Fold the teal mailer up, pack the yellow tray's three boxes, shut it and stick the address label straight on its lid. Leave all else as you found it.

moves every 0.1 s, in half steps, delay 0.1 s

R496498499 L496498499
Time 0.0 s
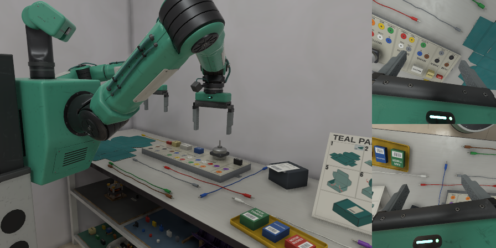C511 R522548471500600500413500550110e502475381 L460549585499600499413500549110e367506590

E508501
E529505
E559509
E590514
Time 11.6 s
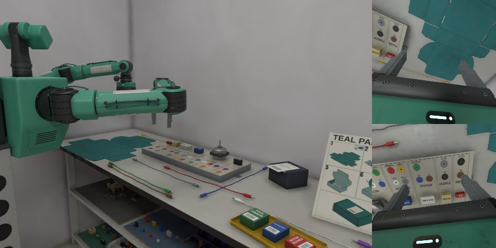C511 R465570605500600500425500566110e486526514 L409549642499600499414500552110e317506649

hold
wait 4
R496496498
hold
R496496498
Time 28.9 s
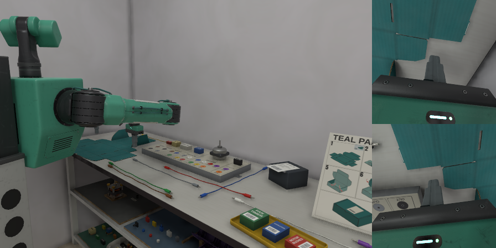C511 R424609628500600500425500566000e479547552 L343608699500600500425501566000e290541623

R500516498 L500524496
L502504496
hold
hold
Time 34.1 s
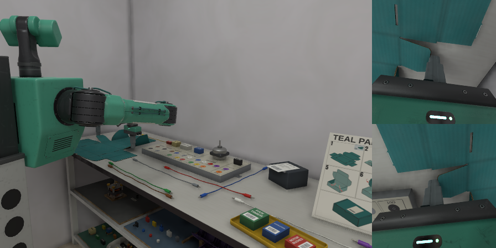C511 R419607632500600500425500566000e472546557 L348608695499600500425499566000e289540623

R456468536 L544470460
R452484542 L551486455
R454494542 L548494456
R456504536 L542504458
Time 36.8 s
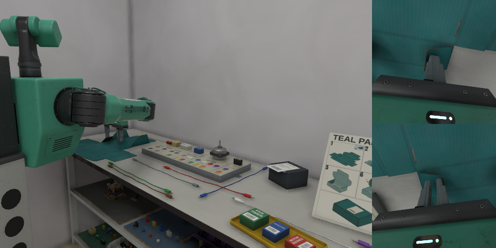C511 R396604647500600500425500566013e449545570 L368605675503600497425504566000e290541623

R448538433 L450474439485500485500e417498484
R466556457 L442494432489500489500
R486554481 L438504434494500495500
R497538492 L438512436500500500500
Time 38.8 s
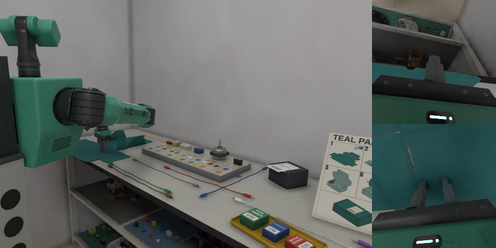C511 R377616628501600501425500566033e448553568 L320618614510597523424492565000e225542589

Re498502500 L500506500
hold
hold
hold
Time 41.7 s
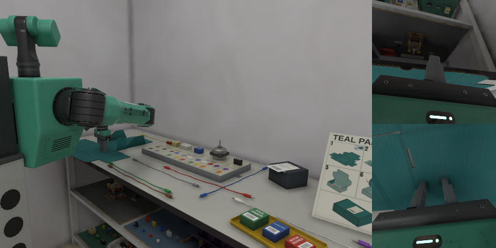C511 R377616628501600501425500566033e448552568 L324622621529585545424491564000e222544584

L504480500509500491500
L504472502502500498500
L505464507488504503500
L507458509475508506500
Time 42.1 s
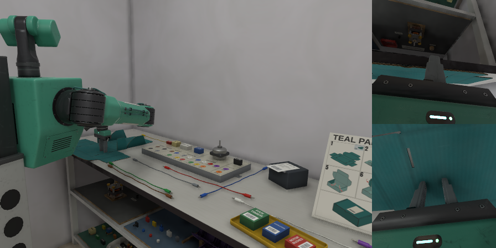C511 R377616629501600501425500567033e448552568 L324617621531584544424494565000e220542582

R502518496 L513454511469508509500
L519450516467508511500
L528450525465508509500
L533454531463508506500
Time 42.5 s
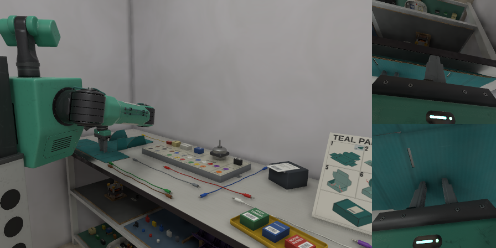C511 R377616629501600501426500567033e448552568 L327608625527594520428505570000e225539588

L539464536463506506500e558490562
L542474540463504506500
L541488538463504506500
L535502534467502507500
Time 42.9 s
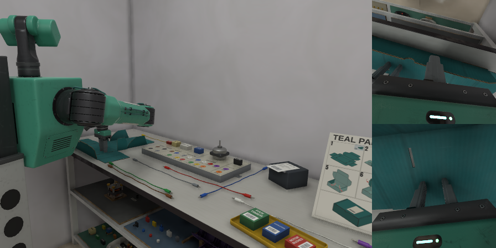C511 R377616629501600501426500567033e448552568 L334603632523597496430520569000e234538598

L533510531478500504500
L532514527486500499500
L524518522
L519520516
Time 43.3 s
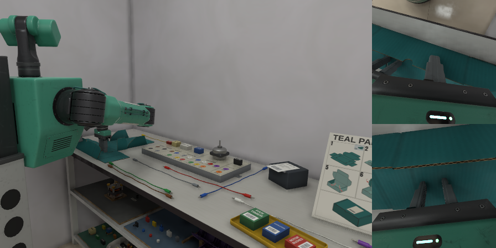C511 R377616629501600501426500567033e448552568 L340605639521596480430529565000e246541607

L513512507
L506504503
hold
hold
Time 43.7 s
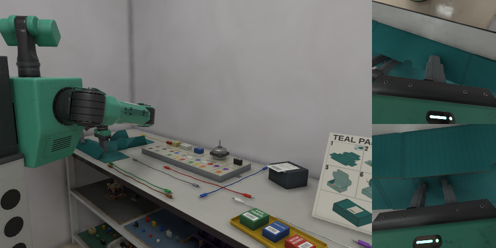C511 R377616629501600501426500567033e448552568 L342607640521596480430529565000e248542608

hold
hold
hold
hold
hold
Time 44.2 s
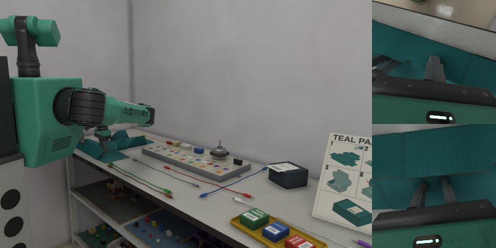C511 R377616629501600501426500567033e448552568 L342607640521596480430529565000e248542608

hold
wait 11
L495478510504504504500
L484454523509506511500
L471436529515506515500
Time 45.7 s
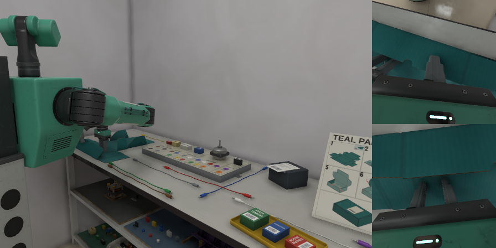C511 R377616629501600501426500567033e448552568 L341604642519597482430526567000e249540609

L457434526517504516500e490462497
L435454506513504513500e468470481
L417478486511502511500e445486463
L410492475509500509500e434488451
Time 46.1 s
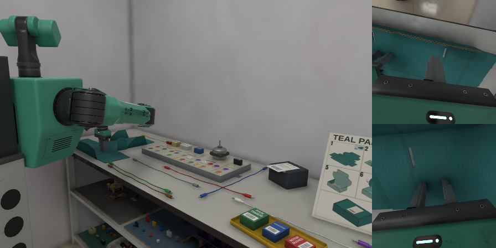C511 R377616629501600501426500567033e448552568 L329593646508599492431511571000e241534604

L412498475509500509500
L419512482509500507500
L429530491512500501500
L449554505513500493500
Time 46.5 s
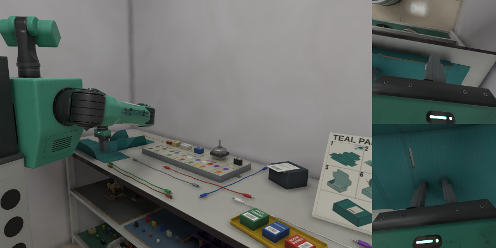C511 R377616629501600501426500567033e448552568 L310595642503600501430502572000e227533591

L474572518515500487500
L499572526518500484500
L517564530518500482500
L533542531518500482500
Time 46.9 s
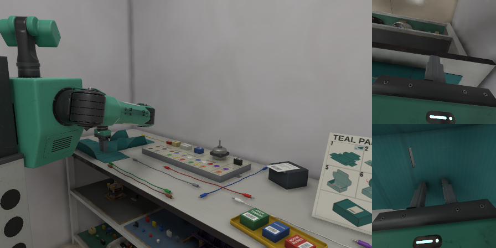C511 R377616629501600501426500567033e448552568 L305608645512599511430500572000e223536587

L543520532516500483500
L539504536509500491500
L528494539e527498531
L529486535e531496533
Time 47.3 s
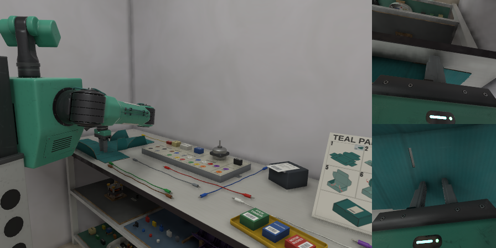C511 R377616629501600501426500567033e448552568 L313615654522595521430501572000e227539592

L535482530
L542484520
L547484511
L551486497
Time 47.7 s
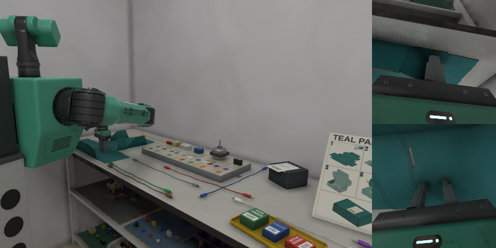C511 R377616629501600501426500567033e448552568 L321612660522595521430501572000e234539598

L552488487
L546492478
L541496474
L533498469
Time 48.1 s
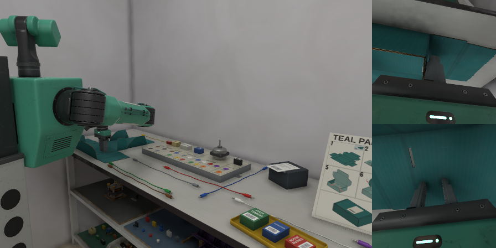C511 R377616629501600501426500567033e448552568 L331610657522595521430500572000e239540602

L526500464
L518504460
L510508457
L502508460
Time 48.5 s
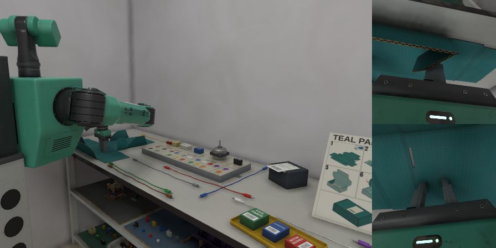C511 R377616629501600501426500567033e448552568 L336610649522595521430500572000e239541602

L497508464e491498493
L495506471e491496493
L494504481
L497502490
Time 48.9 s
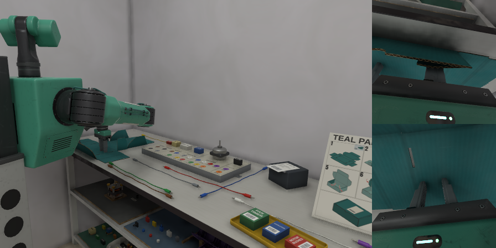C511 R377616629501600501426500567033e448552568 L335612642522595521430500572000e237541600

hold
hold
hold
hold
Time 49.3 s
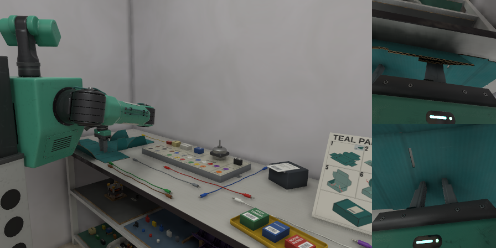C511 R377616629501600501426500567033e448552568 L335612642522595522430500572000e237541600

R501514494500500500490 L502500500
R501488486500502500500 L517498512495500506500
R502456480500504502484 L534494525489500511500
R504418478500506502500 L548492539486500517500
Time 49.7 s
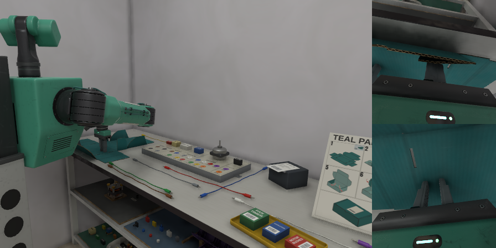C511 R377614627501600500426500568013e450551568 L337613644520596519430500572000e242541604

R501404470500508500493e518454502 L554492545484500519524
R488416455500508500500e514460501 L545500551482500520500
R476436437500506502500e512474499 L533508553482500518520
R463464424e504486500 L520514540487500513500
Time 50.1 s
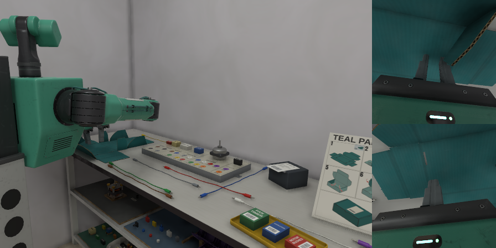C511 R375595619500600501430500572000e454542568 L348612655506600505430500572032e263541616

R454486413e496500502 L510516525493500509500
R449494407 L503514510
R451498407 L502510500
R457508409500500498500 L500508498
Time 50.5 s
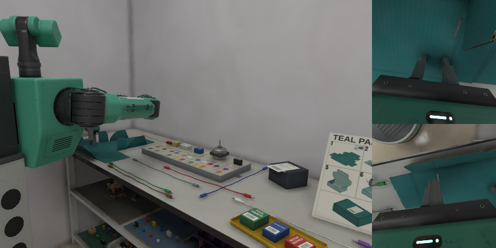C511 R365592600500600501431499572000e452543569 L350616660500600500430500572032e268543618

R466522416503500494500 L500508498
R492552441509500489500 L500510498
R517578468513500485500e498520498 L500512498
R529578493516500483500 L500514498
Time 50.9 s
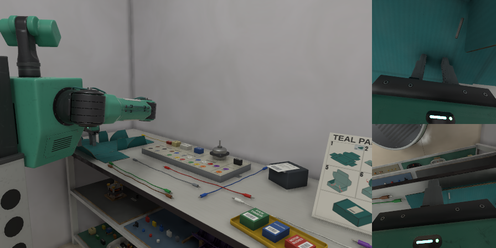C511 R360598586505600505431500572000e449546569 L350617660500600500430500572032e268543618

R533564515518500482500
R533544531518500482500
R537524538515500485500
R541506532509500491500
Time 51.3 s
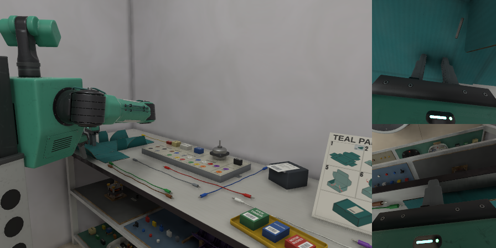C511 R368613589520596519431500572000e449548569 L350617660500600500430500572032e269543618

R544494526
R538486528e531482491
R531484531e527480493
R522484538e512484497
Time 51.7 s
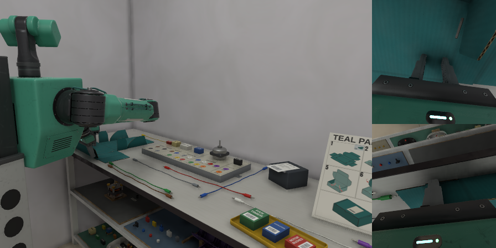C511 R376612596522595521431500572000e454544567 L350617660500600500430500572032e269543618

R514486546e504488500
R503488549e491488505
R491488549e481494508
R481492546e471500511
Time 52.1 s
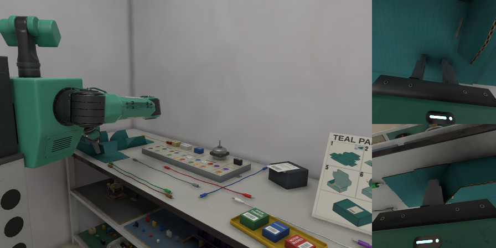C511 R378610605522595521431500572000e454542568 L350617660500600500430500572032e268543618

R476496538e471498511
R473498530
R467500525
R462504518
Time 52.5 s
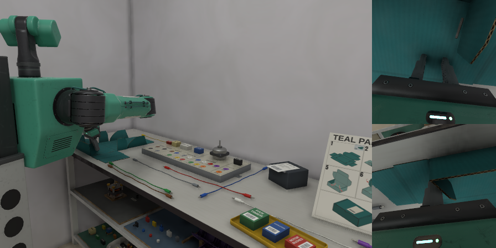C511 R373609614522595521431500572000e447542570 L350617660500600500430500572032e268543618

R461506510
R464508503
R466508497
R475508494
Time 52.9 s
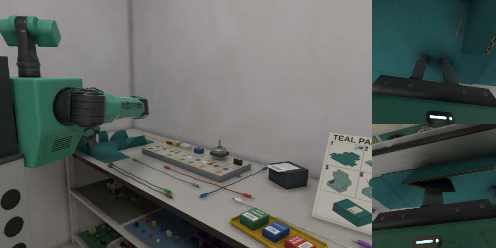C511 R365610616522595521431500572000e439543573 L350617660500600500430500572032e269543618

R483506492
R490502495
hold
hold
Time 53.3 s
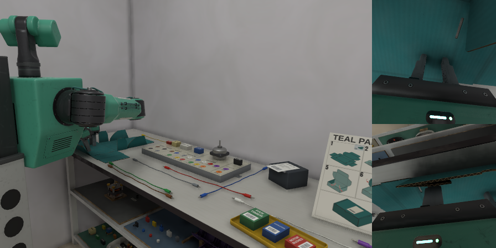C511 R360611615523595521431500572000e435545573 L350617660500600500430500572032e269543618

hold
R515498513495498506500 L498498496e504496502
R531496531489498511510 L496480496500500500503e500488502
R544494544484500517506 L494458501500500502500e498478502
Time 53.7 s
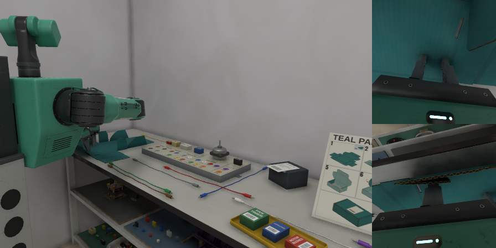C511 R362611618520596519430500572000e438545573 L349616660500600500430500572032e268542618

R550492545484500521514 L491446509498500504503
R557498538482500520500 L489454527493500507500
R560510528482500518522e538514486 L492468545489500511500
R545518516487500513500 L505484549487500513500
